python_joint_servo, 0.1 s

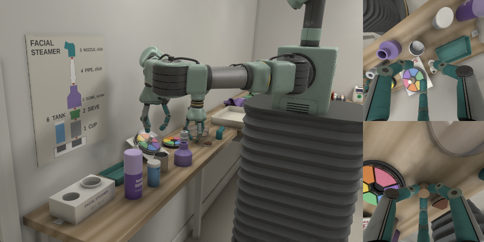R joints 76 25 -93 100 -136 100 30, 473 -82 27, 0 0 -100, -96 -27 0, 21, tips 0 -18 146, 17 10 146, -16 10 146. L joints 89 50 -85 105 -128 115 108, 488 270 169, 0 0 -100, -3 100 0, 48, tips 0 32 146, 28 -16 146, -27 -16 146. Torso joints 367. Base. Camera -87 1177 502, 43 -86 -28, -89 -46 4
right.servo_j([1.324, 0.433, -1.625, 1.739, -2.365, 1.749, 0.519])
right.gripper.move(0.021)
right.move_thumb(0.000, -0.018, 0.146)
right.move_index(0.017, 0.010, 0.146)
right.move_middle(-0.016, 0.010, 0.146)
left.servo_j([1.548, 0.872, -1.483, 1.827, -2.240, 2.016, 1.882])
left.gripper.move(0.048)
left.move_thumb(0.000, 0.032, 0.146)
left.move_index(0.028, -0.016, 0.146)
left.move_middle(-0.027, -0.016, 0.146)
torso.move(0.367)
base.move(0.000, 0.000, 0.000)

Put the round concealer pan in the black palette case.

right.servo_j([1.336, 0.435, -1.622, 1.744, -2.357, 1.759, 0.516])
right.gripper.move(0.006)
right.move_thumb(0.000, -0.012, 0.144)
right.move_index(0.009, 0.005, 0.143)
right.move_middle(-0.009, 0.006, 0.143)
left.move_middle(-0.027, -0.016, 0.147)
